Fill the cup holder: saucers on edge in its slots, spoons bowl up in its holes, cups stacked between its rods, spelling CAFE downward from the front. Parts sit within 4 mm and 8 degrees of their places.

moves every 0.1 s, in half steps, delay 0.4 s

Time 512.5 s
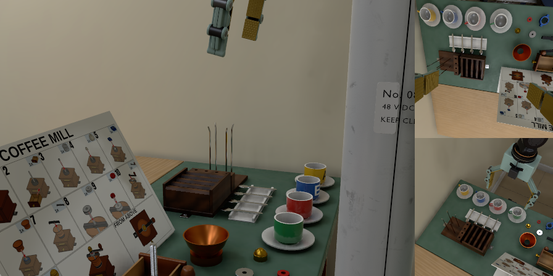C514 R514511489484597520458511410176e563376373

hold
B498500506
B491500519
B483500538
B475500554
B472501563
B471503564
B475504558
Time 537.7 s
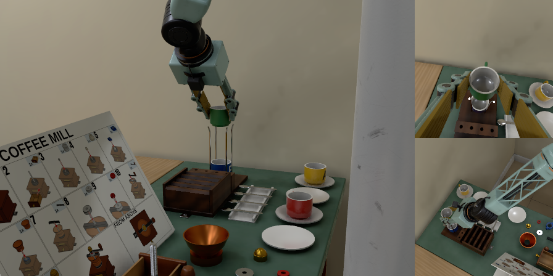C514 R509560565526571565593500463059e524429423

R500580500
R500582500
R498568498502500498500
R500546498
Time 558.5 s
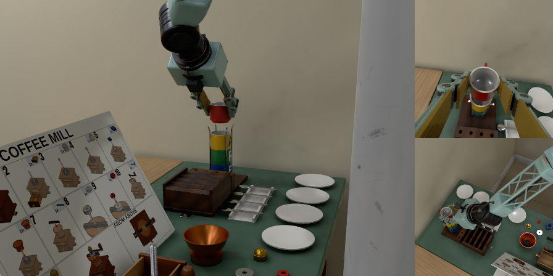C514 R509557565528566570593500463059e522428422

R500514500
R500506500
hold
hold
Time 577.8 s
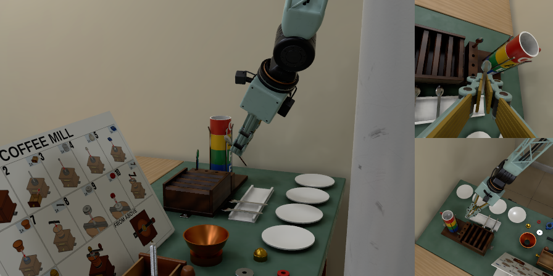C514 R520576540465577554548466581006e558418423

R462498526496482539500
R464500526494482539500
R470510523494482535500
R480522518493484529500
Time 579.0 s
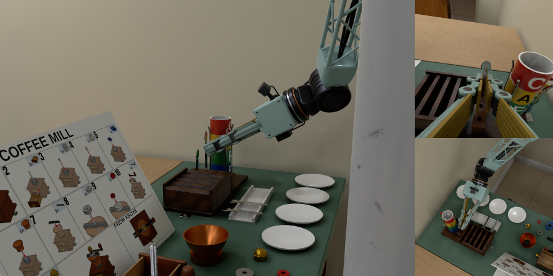C514 R505579548419550531537501593006e573447445

R500504502
R502512502
R502518500
R500522500
R500528500
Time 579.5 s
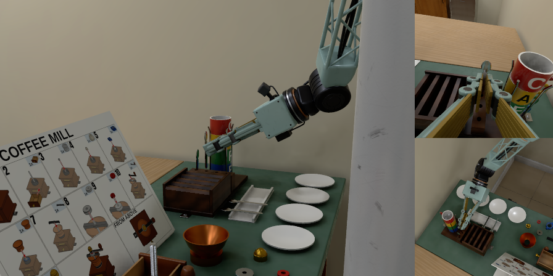C514 R505580548420550532537500593006e573447445

R500534500
R500536500
R500532500500502500500
R500522500
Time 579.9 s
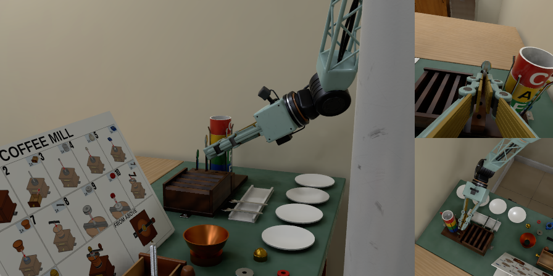C514 R505583549419550532537500593006e573450447

hold
hold
hold
R500500500500498500517
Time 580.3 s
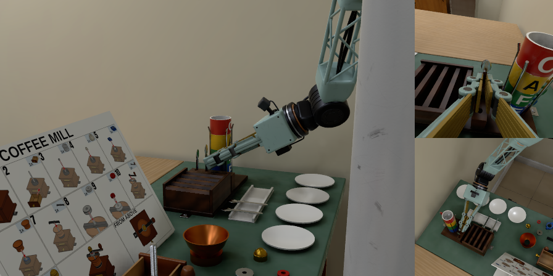C514 R505590549419550532537501593006e573455449

hold
R500500500500500500500
hold
hold
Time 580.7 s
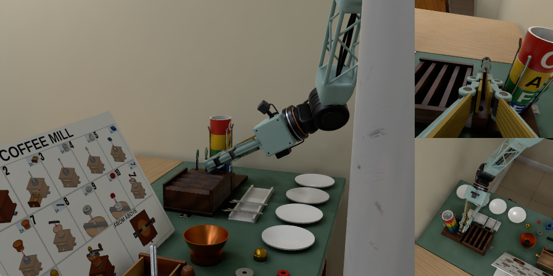C514 R505591549420550532537500593006e573455449

hold
R504498500500502498500
R521488492503508488500
R541478486508516477500
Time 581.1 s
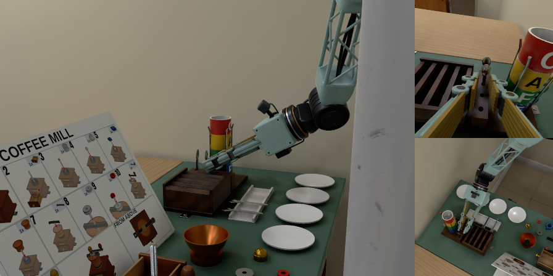C514 R505591549420550532537500593023e573455449

R546472481509520469500
R541482484508520463500
R531488487506516461500
R529488487504514461500
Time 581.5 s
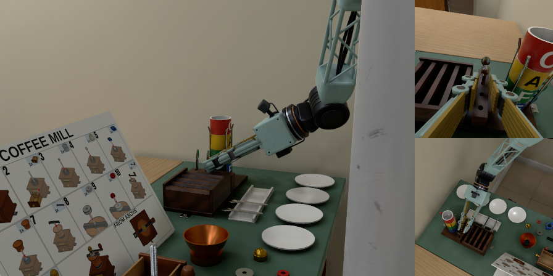C514 R507589548423553536540497591023e573447445

R529490489504514459500
R527490489504512457500
R525490489502512458500
R527492487500512458500
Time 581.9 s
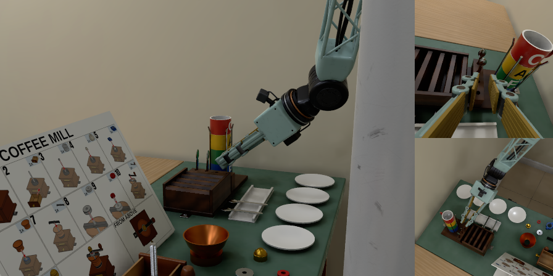C514 R516585545442566548549481585023e567432435

R525490485498512458500
R523494486496510458500
R519494486496510458500
R516498484491510457500
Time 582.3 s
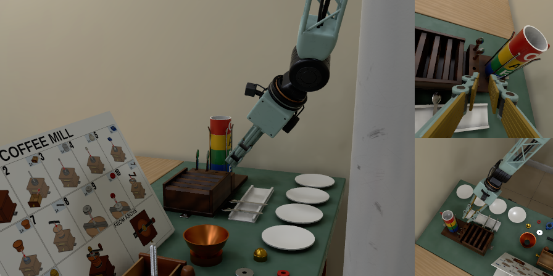C514 R522583543465576554548465581023e558423427

R510500481489508457500
R508504477484508457500
R504504477482508460500
R500508476480508464500
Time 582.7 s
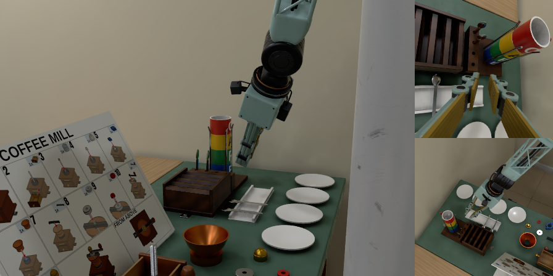C514 R527582540489584554542455579023e549419422

R495510474478508466500
R491510473476508466500
R487514473473508469500
R485518471469510473500
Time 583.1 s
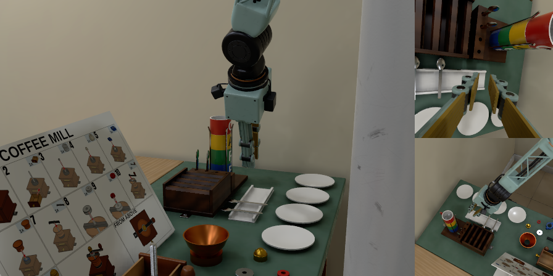C514 R528583535514589544533454582023e538421421

R485518469467510477500
R485518469466508479500
R485522471464508484500
R485524473463510488500
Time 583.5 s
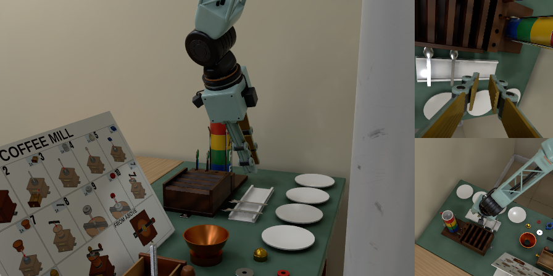C514 R527585529534590528528462588023e527430426

R488530477463510494500
R490534483468508497500
R495532490478506498500
R497524494486504497500
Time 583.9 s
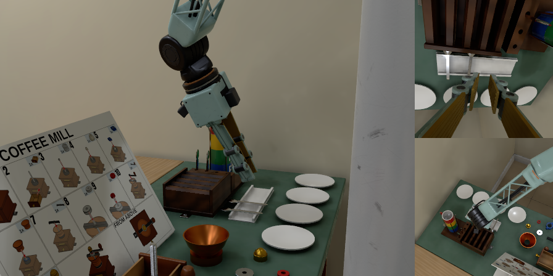C514 R524588523545589504530481594023e521445434

R500512498
hold
hold
R500500500
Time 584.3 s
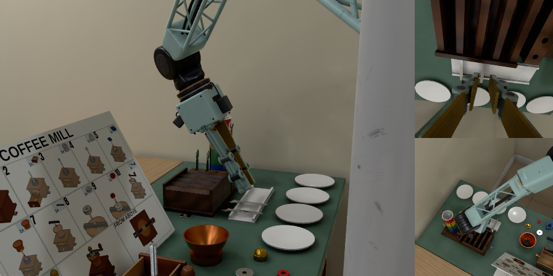C514 R522594520547587484534499594023e519458441

R500504500
R500518500
R498534500
R500538500
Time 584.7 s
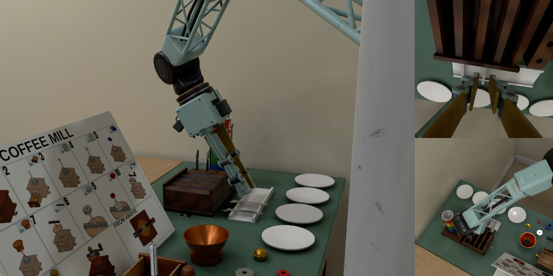C514 R522595520547586483534500594023e519460442

R500526500
R500512500
hold
R500500500
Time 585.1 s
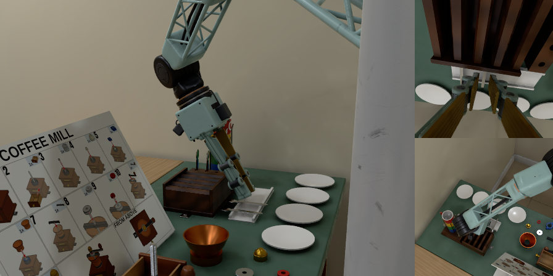C514 R522600520547586482535500594023e518463443

R500500500500500502477
hold
hold
hold
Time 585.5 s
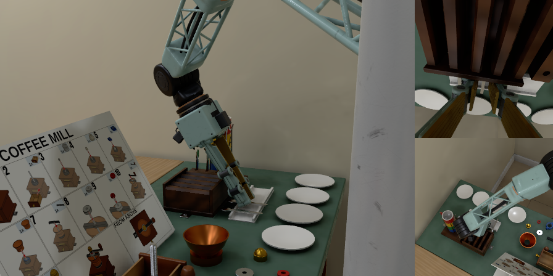C514 R522602520547586483534500594023e518464443

hold
hold
hold
hold
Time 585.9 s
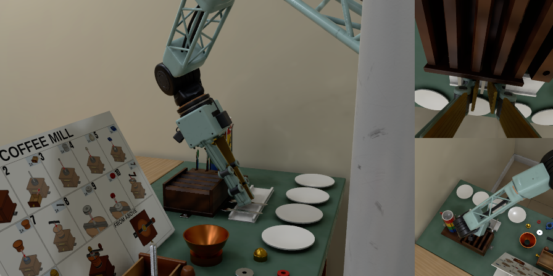C514 R522602520547587483534500594006e519464443

R506470499512498499500
R510444501526494499500
R508434503537490504500
R505450510537488508500
R501464514535490510500
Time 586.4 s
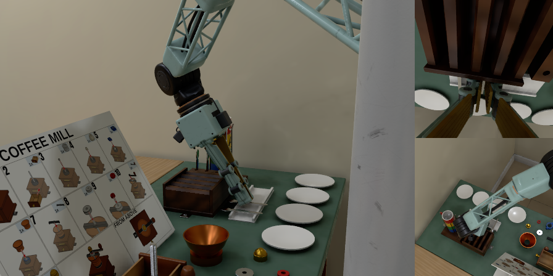C514 R522602520547587483534500594006e519461442

R498468516534490515500
R498472516532490519500
R498474516531490523500
R498476516529490527500
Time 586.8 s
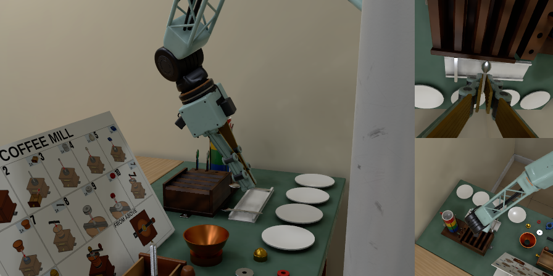C514 R524591521545589507529478593006e521439430

R496476517525490532500
R496476517522492534500
R496478517520492536500
R496482519516494537500
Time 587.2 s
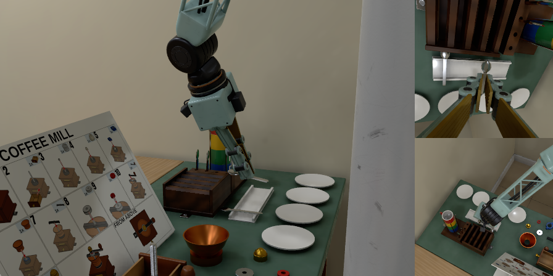C514 R524586525532590531526460588006e528425421

R496484519514494539500
R494484519510494539500
R494486521510494541500
R492486523508492541500
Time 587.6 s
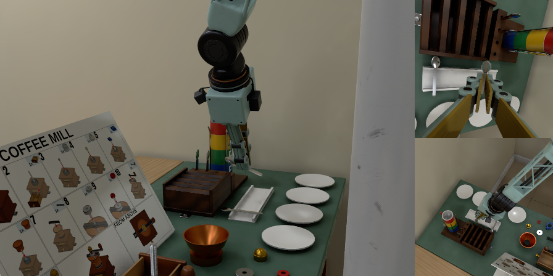C514 R522582528511588546532453583006e538416417

R492490521506492542500
R490494517500492542500
R489488527502492542500
R487496526498488542500
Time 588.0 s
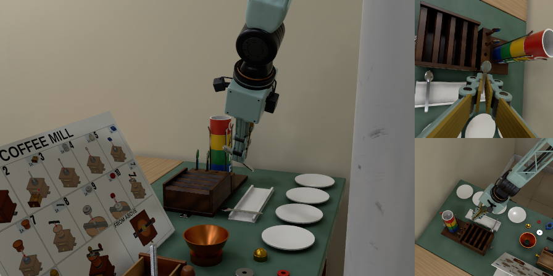C514 R521578532486584553541456580006e549414417

R485496528498488542500
R487496529496486541500
R487496529496486541500
R485498530496484541500
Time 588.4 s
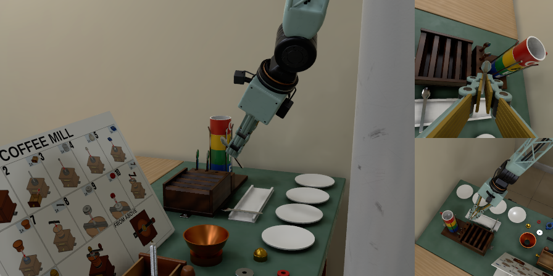C514 R518576536462576552548467582006e560418423

R485502530494482539500
R489510525494482535500
R492518521493484529500
R497522514496490523500
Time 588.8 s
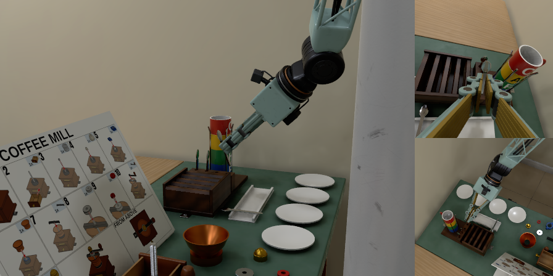C514 R514575541439565545547484587006e570428432

R501520508497496512500
R502512504501500506500
hold
hold
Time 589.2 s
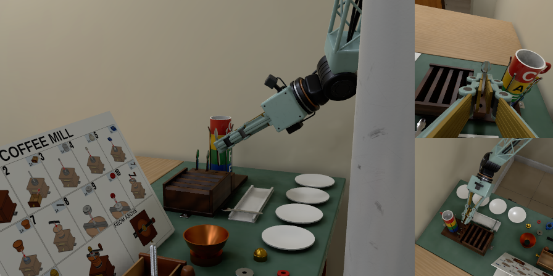C514 R511577545422553533538498592006e576443442

hold
R500506502
R500514502
R500520502
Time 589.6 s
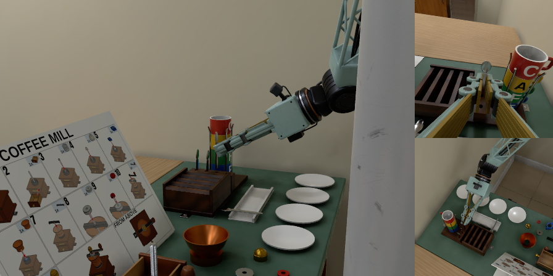C514 R512579545420550532537500593006e577445444

R502522500
R502526500500500500500
R500532500
R500536500
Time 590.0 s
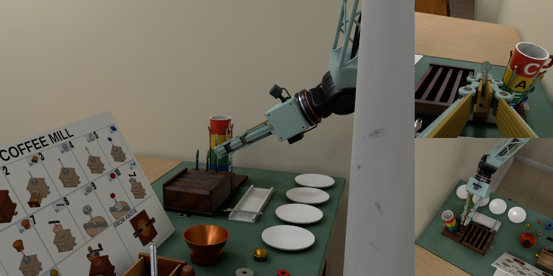C514 R512582546420550532537500593006e577447445

R500534500
R500520500
R500508500
hold
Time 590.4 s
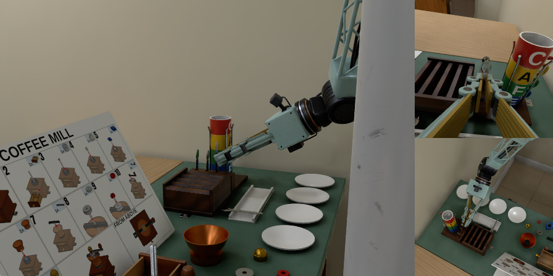C514 R512588546420550532537500593006e578451448

hold
R500500500500500500517
hold
hold
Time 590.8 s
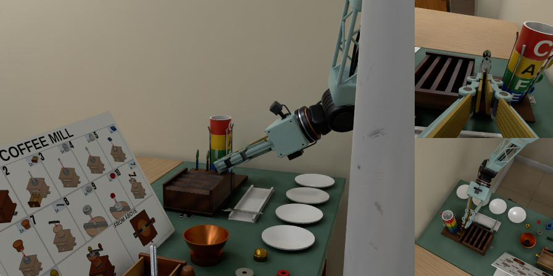C514 R512591546420550532537500593006e578453449

hold
R504498500500502498500
R521488494503510488500
R541474486505518475500
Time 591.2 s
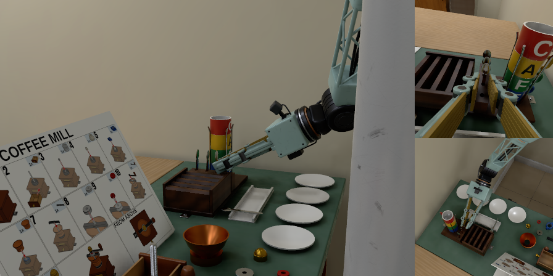C514 R512591546420550532537500593023e578453449

R544468481508520465500
R537472488508520461500
R527480493506518459500
R525478493506516457500
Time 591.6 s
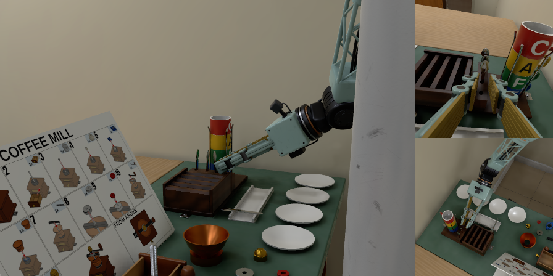C514 R516588545425554538543495590023e577446444

R524480496505514455500
R521480494503514455500
R519482490501514456500
R517484488499514456500
